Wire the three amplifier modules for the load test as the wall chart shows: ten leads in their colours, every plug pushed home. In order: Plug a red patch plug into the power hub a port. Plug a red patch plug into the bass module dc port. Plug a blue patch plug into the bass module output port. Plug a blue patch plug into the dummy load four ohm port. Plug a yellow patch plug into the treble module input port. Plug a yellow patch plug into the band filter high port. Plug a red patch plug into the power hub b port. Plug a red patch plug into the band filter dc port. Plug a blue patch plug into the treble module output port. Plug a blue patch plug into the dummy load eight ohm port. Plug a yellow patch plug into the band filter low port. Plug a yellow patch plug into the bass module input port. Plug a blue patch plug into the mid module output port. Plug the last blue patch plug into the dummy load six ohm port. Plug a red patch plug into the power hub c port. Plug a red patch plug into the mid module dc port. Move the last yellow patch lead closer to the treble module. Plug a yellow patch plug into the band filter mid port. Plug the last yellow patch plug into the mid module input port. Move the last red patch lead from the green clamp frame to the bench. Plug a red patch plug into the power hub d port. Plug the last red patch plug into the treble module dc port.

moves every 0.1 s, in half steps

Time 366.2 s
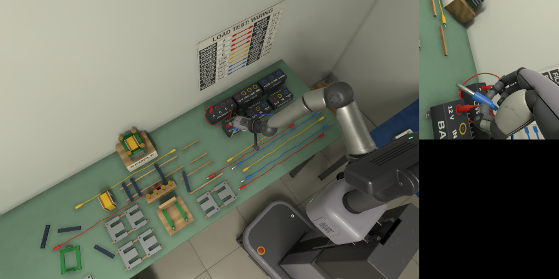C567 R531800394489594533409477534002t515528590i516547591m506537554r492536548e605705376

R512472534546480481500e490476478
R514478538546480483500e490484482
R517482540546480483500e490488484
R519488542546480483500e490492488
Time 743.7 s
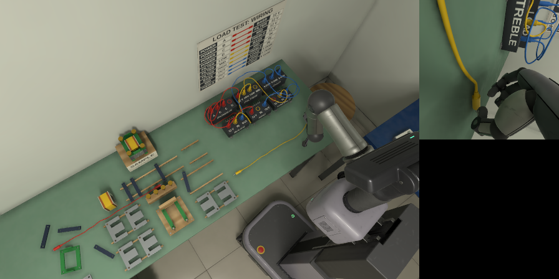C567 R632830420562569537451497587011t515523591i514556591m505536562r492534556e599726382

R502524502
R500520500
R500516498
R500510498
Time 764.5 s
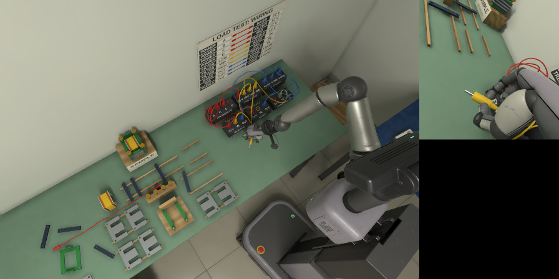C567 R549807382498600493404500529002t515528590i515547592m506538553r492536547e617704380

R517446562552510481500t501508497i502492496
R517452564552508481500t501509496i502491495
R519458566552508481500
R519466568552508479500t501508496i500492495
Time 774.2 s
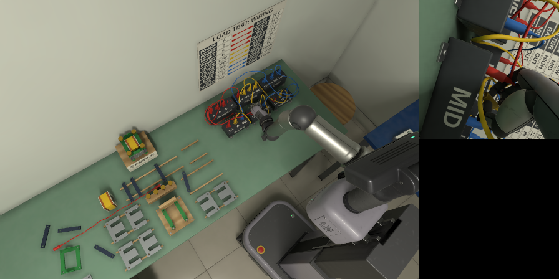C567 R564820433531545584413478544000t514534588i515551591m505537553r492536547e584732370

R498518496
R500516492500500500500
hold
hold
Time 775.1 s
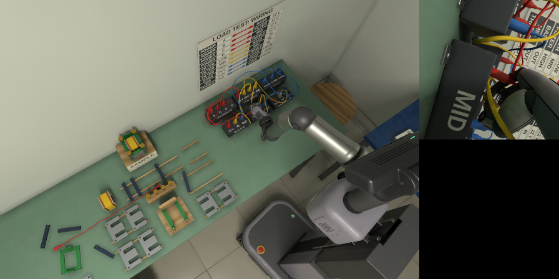C567 R563821434530545584414475544000t512534588i515551591m505537553r492536547e584734370

R500484490488498474500t505513492r500501500
R500466490484498468500
R502450490486500470500
R504430490492500480500t503513493i503485491e510422480
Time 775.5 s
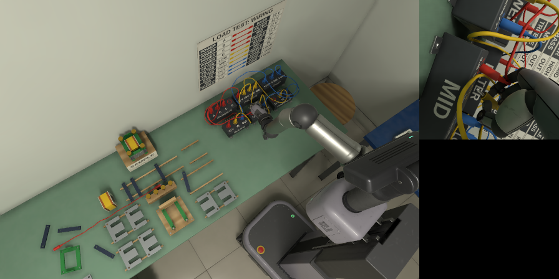C567 R564816432536547581411492545000t514534588i515551591m505537553r492537547e583727368

R508418488
R508420488
R506430490
R504452492
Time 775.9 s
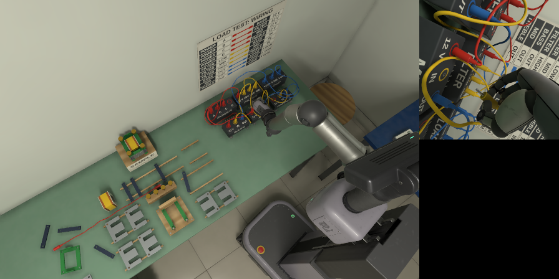C567 R565805431538547580411495545000t514534588i516551592m505537553r492537547e586715365

R502472494
hold
hold
hold
hold
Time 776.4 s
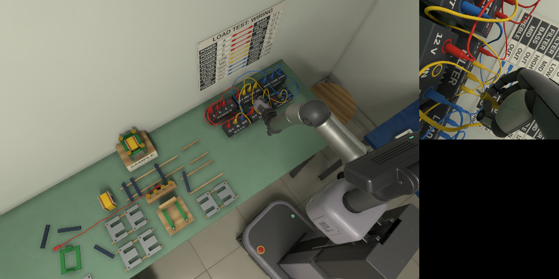C567 R565802430538546580411495545000t514534588i516551592m505537553r492537547e586712363

R498492480492498502500
R497488460484496504500
R497480434474494508500
R497478416466492510500
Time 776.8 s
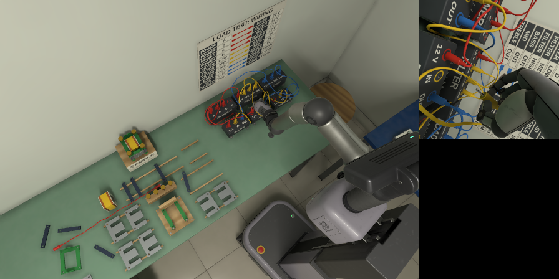C567 R565801426536552577410496544000t514534588i516551592m505537553r492537547e588708362

R495480402460490513500
R495486394456488513500
R495498392454488515500
R495508394452486515500
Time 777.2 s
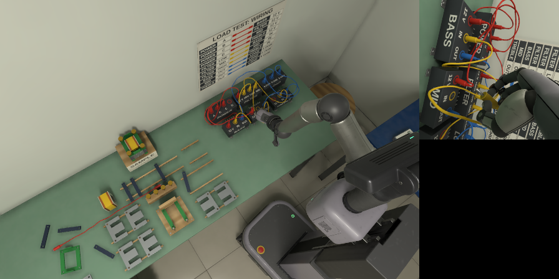C567 R564800408526573564408500538000t514534588i516551592m505537553r492537547e595698360

R495522396452488515500e560480535
R495534400452488515500e557498549
R495548402452488515500e551520561
R495558406452488517500e545538569
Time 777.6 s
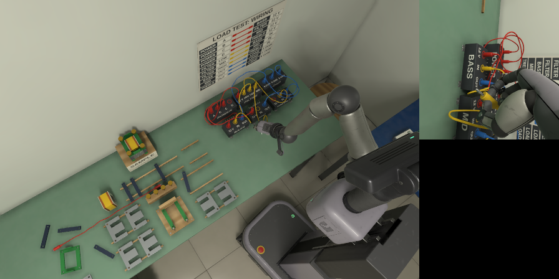C567 R563805394518586547405502533000t514534588i516551592m505537553r492537547e604696366

R495568408450488517500
R495572412452488517500
R495574416454488515500
R497576422458488513500
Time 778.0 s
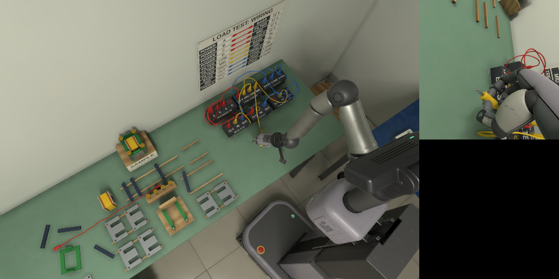C567 R562816380508597524403501526000t514534588i516551592m505537553r492537547e609705378

R497574436466490510500
R499570454474494508500
R500562470484496506500
R500554484
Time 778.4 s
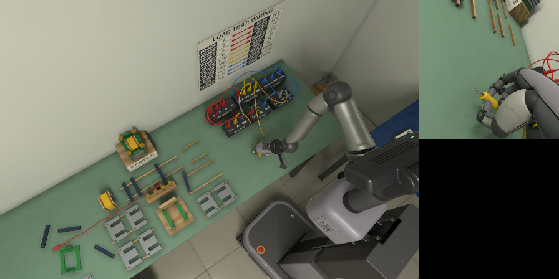C567 R562829371502600508402501521000t514534588i516551592m505537553r492537547e612718386

R500544490496498502500
R500534496t502510495i501489493
R500522496t500503498i500496498
R500512498t500499500i501500500
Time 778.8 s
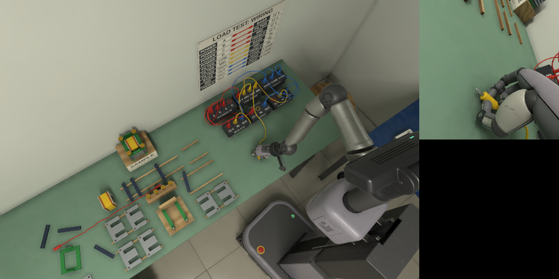C567 R562834370502600507402500521000t514533588i515551592m505537553r492537547e611725388

Rt500498500i501502500
Rt500497500i500503500
Rt500496500i500504500
Rt500494502i499504500m500499504r500498503
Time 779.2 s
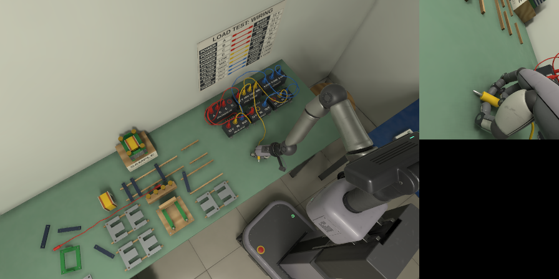C567 R562834370502600507402500521004t514530589i515554592m505537553r492537547e611726388

Rt500494502m500500505r500498505
Ri499502500m500500505r500498506
Rm500500505r500499505
R500496500498500500500i499501500m500500504
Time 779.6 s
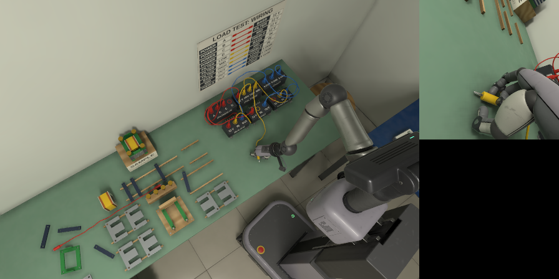C567 R562834370502600507402500521011t514524590i515557591m505537559r492534553e611726388

R498482502494498502500m500500503r500500502
R498468508486496502500
R498462514472492504500i500498500
R498464520462488506500
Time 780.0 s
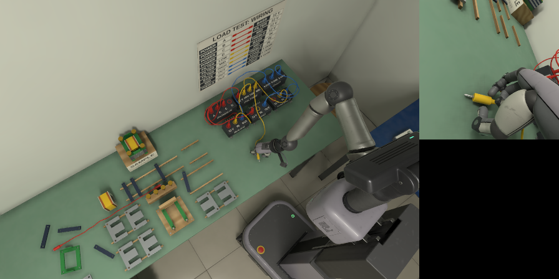C567 R561830371500600498402501518011t514523591i514557592m505537562r492534555e615723389

R498470524454486509500
R500474528450484509500
R500478528450484509500
R500478528450484509500
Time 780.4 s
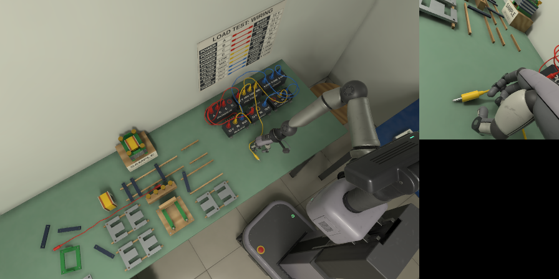C567 R561826374497596472400500510011t514523591i514556592m505537562r492534555e631727393

R500480526454484509500
R500482522460486509500
R500488516472490506500
hold
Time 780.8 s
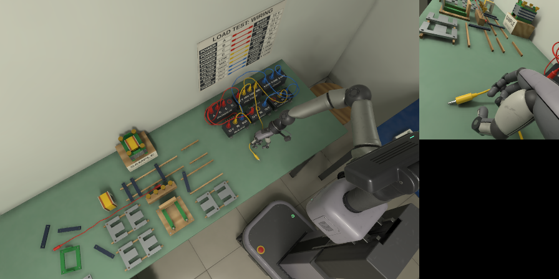C567 R561824377497589454400498503011t514523591i514556592m505537562r492534555e639736394

R500496502
hold
hold
hold
R496498494504490502500
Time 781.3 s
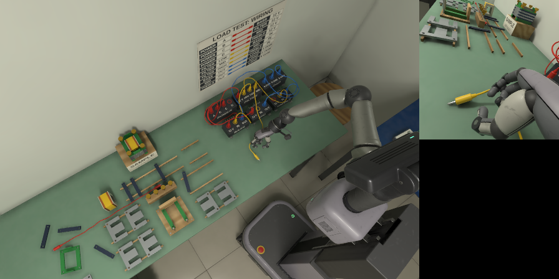C567 R561824377496587452400497502011t514523591i514556592m505537562r492534555e640737394

R492498492508478502500
R488498490512466504500
R484498488514460504500
R484498488516456506500
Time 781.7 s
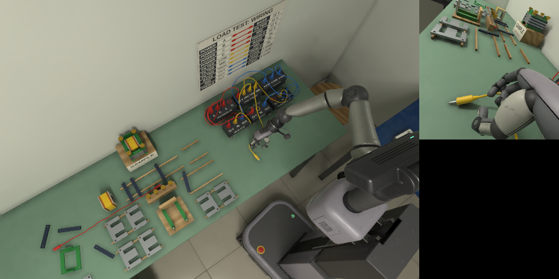C567 R560823377501590456401496488011t514523591i514556592m505537562r492534555e636737395

R484498488516456506500
R486496488516456506500
R484496488514456506500
R486498486514456506500
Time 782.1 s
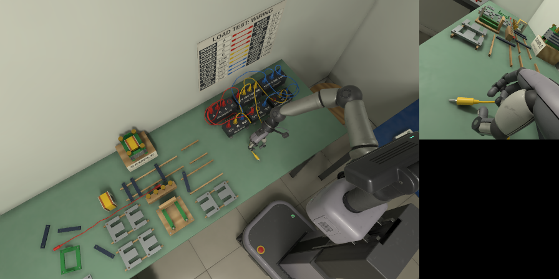C567 R558823375507593464406495467011t514523591i514556592m505537562r492534555e631737394

R484498486514456506500
R486498486516454506500
R486496488516456506500
R488496488514460504500
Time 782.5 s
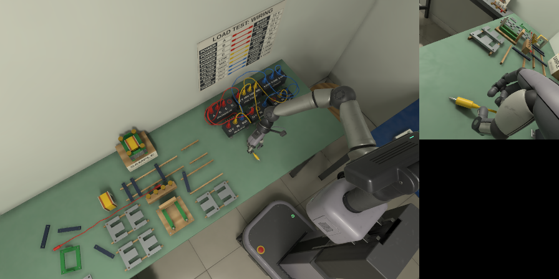C567 R555823374512596475418495443011t514523591i514556592m505537562r492534555e625737393

R488496490512466504500
R492498492508476502500
hold
hold
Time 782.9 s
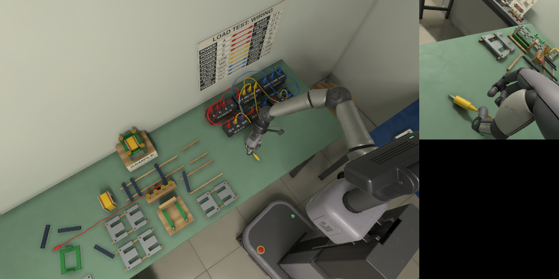C567 R554823373514597482428497431011t514523591i514556592m505537562r492534555e621736393

hold
hold
R508514490502502502500
R514528482504502504500
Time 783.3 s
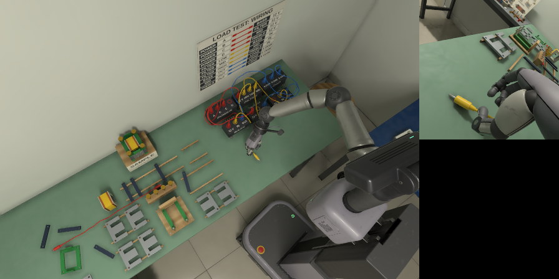C567 R554823373514597482428498430011t514523591i514556592m505537562r492534555e620737393

R518542480504502504500
R514544482504502504500
R510540488
R504532494
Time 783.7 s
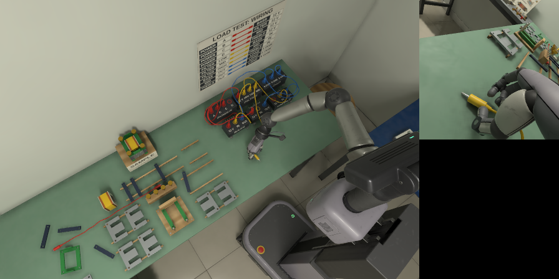C567 R557831370512598484428497431011t514523591i514556592m505537562r492534555e621740393

R502522496
hold
hold
hold
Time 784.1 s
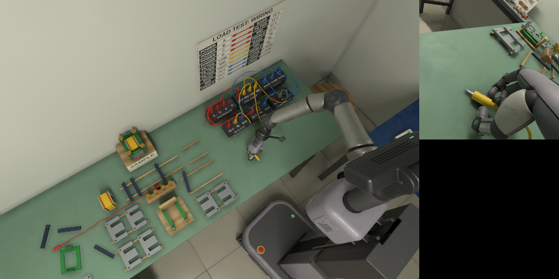C567 R557833370512598484427497431011t514523591i514556592m505537562r492534555e621741393

hold
hold
hold
R498500498492498492500
R498502500484496482500
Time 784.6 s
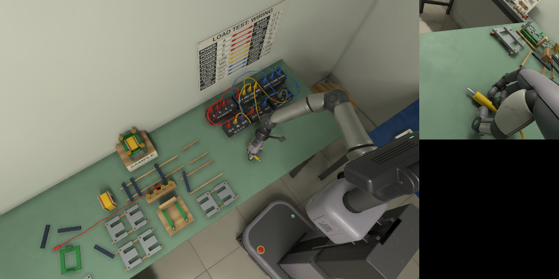C567 R557833370512598484428497431011t514523591i514556592m505537562r492534555e621742393

R496504500476492476500
R494504500474492474500
R494504498476492476500
R496504498480494478500
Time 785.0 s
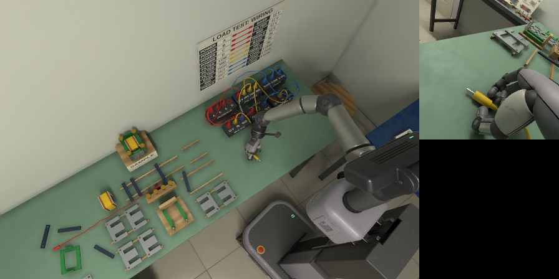C567 R557834370526593472430498428011t514523591i514556592m505537562r492534555e614746391

R498506498484496484500
R498508498488496488500
hold
hold
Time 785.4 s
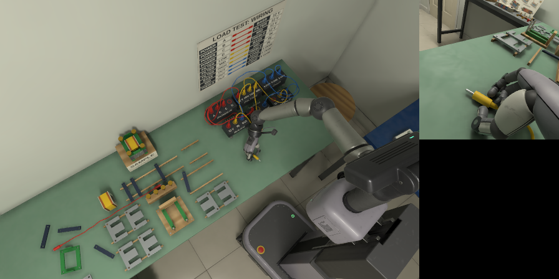C567 R557834370533588466431497427011t514523590i514556592m505537562r492534555e610750389

Rt500499500
Rt500503500i501496500
Rt500504500i501495500
Ri501495500
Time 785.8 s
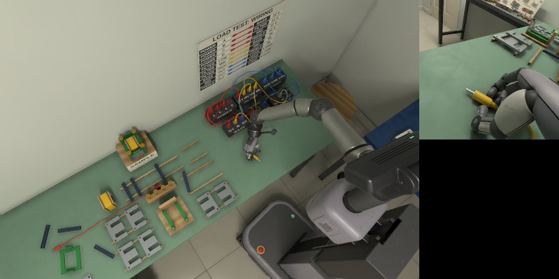C567 R556834370534588465432497427009t515524590i515554592m505537562r492534555e610751389

Ri500495500
Rt499502500i500495500
Ri500495500
Rt499498500i500499499
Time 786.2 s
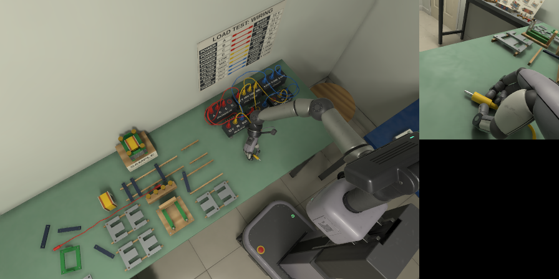C567 R556834370534588465432497427003t515527590i515548592m505537562r492534555e610751389

Rt500503499i501496498m500500499r500500499
Rt500507497i501492496m500500497r500500497
Rt500510496i502490495
R500500498m500500497r500500498
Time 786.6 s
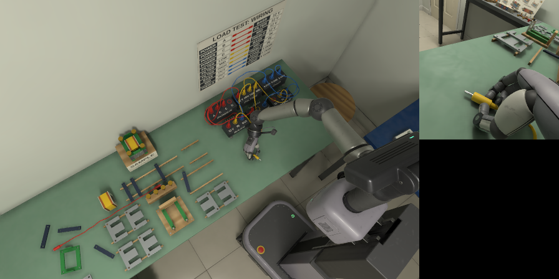C567 R557835370534588465432497427002t515528589i516546591m505537560r492534553e610751389

R500492498m500500497r500500498
R500484498i501491495r500500498
R500468504t500508497i500492496m500500497r500500498
R502456512t501505498i500495497r500500498
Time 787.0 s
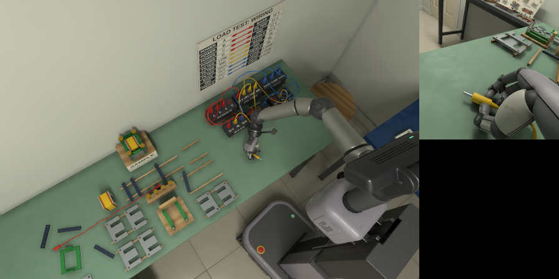C567 R557834370534588465432497427001t515528590i517546591m505537557r492534551e610749389

R502446522t500504499i500496498m500500498r500500498
R502444528m500501498r500501498
R502456524
Rt501504498
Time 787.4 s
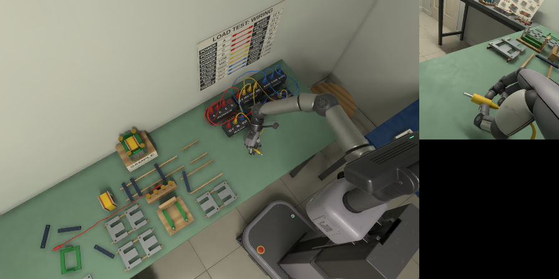C567 R557825374533588466432497427002t514527590i515547592m505538554r492535548e612744390

hold
R500494500
hold
hold
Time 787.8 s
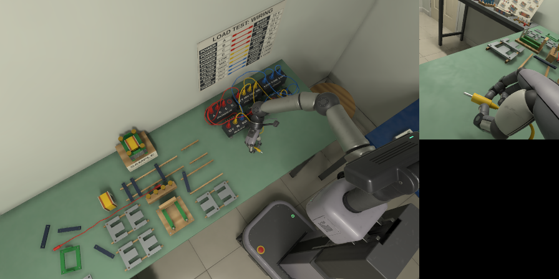C567 R557824375534588465432497427002t515527590i515547592m505538553r492535548e613744390

hold
Re484484496
Re468472486
Re456462481
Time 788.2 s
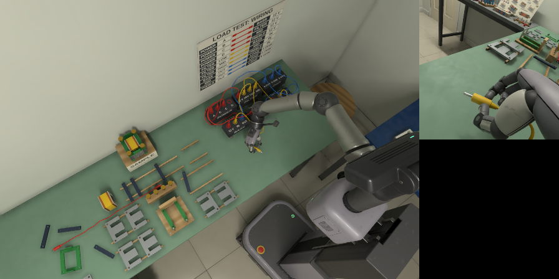C567 R557824375534588465432497427002t515527590i515547592m505538553r492535548e611742390

Re450456477
Re440454471
Re442462469
R500496500502502500500e450464469
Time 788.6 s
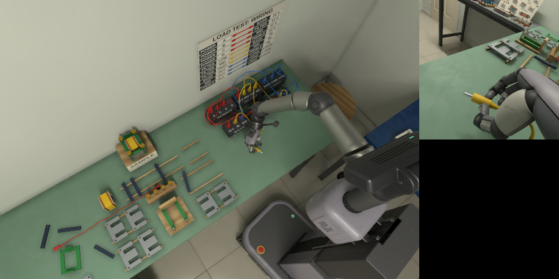C567 R557824375534587465432497427002t515527590i515547592m505538553r492535548e603736386

R502482508512508502500
R502468514522516504500
R504454522532522506500
R506446526538528505500
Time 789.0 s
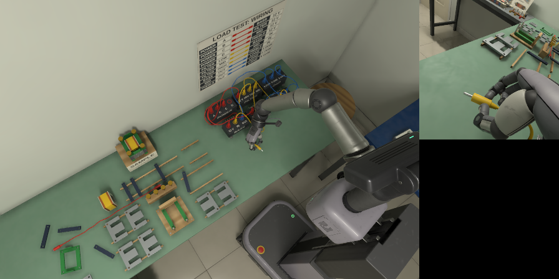C567 R557819377529592473426504433002t515527590i515547592m505538553r492535548e602726383

R506442528542528507500t500505498i501495497r500501499
R506442530542530507500t500506498i501494497
R506442530542530507500t500507497i501493496
R506444532542530505500t501508497i502492496
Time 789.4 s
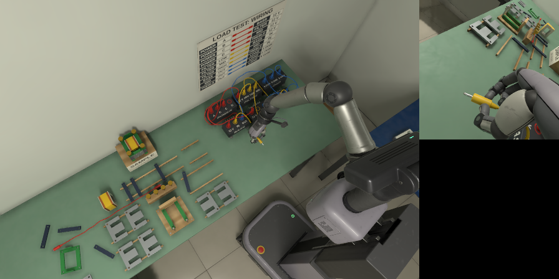C567 R558811383522597490416514448002t514528590i516546592m505538553r492536547e608711381

R506448532544530505500i502491495m500500499
R504452534544530505500t501509496
R504456536544530507500
R505458540542530507500
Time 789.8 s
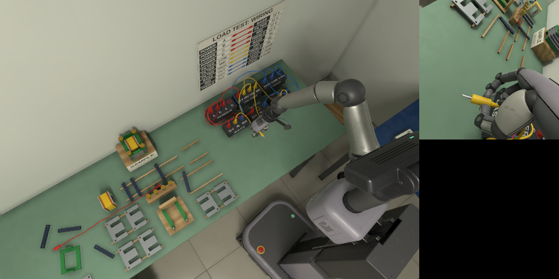C567 R558804389518598509408521466002t513528590i519546592m505538552r492536547e612700375

R507462542542528507500t502508496i499493495
R507466542542528507500t502507497i498493496
R507470544544530505500t502504498i498496498
R505474546544530505500
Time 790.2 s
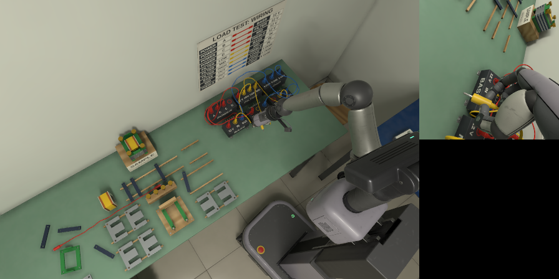C567 R559799397517594528403522486002t514527590i516546592m505538552r492536547e612693369

R505478548544530505500m500500501
R505480552544530507500
R505484552542530507500
R505488556544530507500
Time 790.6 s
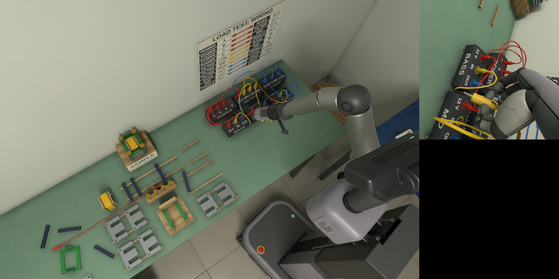C567 R560796406520587546402519507003t515527590i516546592m505538553r492536547e608690363

R505492556544530507500e462512485
R505494558544528507500t501505498e458518489
R505496560544530507500t501506497i501495497e454526493
R507496562544530507500t501505498i501496498e446532491
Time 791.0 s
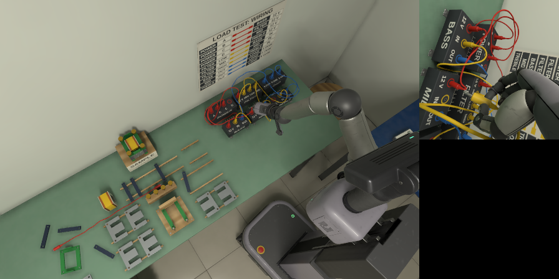C567 R561795416525575561404511526002t515527590i516546592m505538553r492536547e602693361

R505500560542530505500t500505498e448538499
R505504560542530505500t500506498i501495497e450546505
R505514560544530505500t501507497i501494496m500500499
R505528560542528507500t500506498i500495497
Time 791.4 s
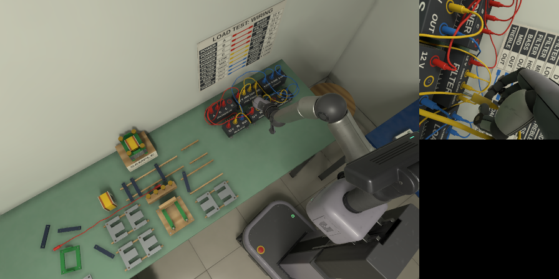C567 R562795426534561572410500543002t515527590i516546592m505538553r492536547e594699361

R505552550536524506500t500505498
R502572536528518504500t501506498
R502578520t501507497i502493496
R502572508i501494497
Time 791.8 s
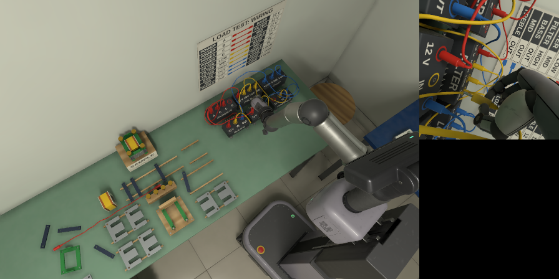C567 R563805432540551576414491551002t515528590i517546592m505538552r492536547e586714365

R500558502t500505499i500495498
R500546498502500502500i500495498m500500501
R500530498t500505498
hold
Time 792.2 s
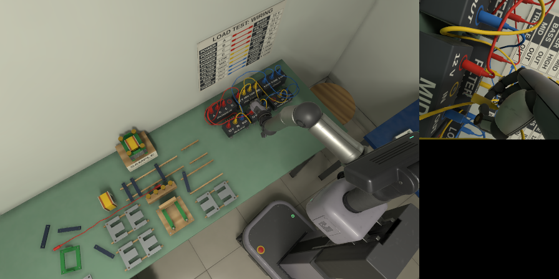C567 R563813433540551577414490551002t514528590i516547592m505538553r492536547e584721367

hold
hold
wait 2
R500502498502500498500
R500504496504500496500
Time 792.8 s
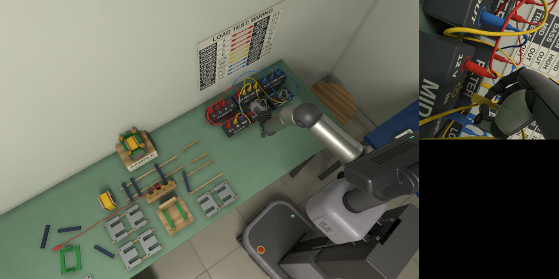C567 R563813433539551577414490551002t514528590i516547592m505538553r492536547e584722367

R500508496
R500510498
R500512498
R500514498502500500500
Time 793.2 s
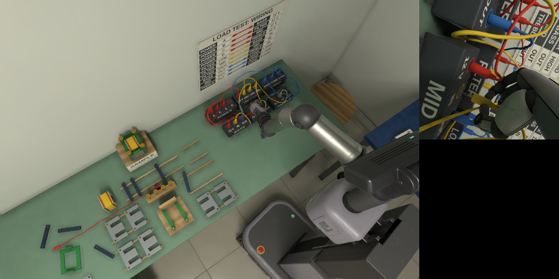C567 R563815433540549577414490551002t514528590i516547592m505538553r492536547e583724367

R500516498
R500514498
R500510498
hold
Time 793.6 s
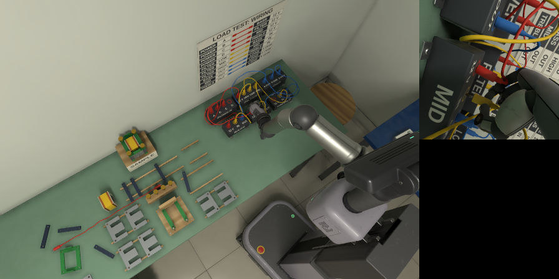C567 R563817433540548578414490551002t514528590i516547592m505538553r492536547e583727367

Rt501506498i501493496
Rt502507497i502492495
Rt502508497i502491495
Rt502509496m500500499
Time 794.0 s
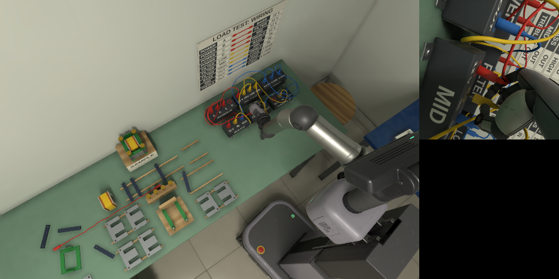C567 R562817433540548578414490551002t514528590i517546592m505538553r492536547e583727367

Rt502510496i501490494
Rt502512494i501488492
R502502498502500504500t503517490i503483488
R502504498504500508500t503518490i504483488
